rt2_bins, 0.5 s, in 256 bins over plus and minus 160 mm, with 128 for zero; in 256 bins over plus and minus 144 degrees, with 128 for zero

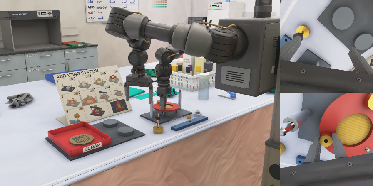R 560 13 75, 0 0 -100, 46 -89 0, 27. L 519 233 172, 0 0 -100, 90 44 0, 110. Base. Camera -500 1137 596, 72 -64 -28, -67 -74 -2

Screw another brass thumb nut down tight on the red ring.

0 128 128 128 128 128 72 221 128 128 128 128 128 128 0 128 128 128
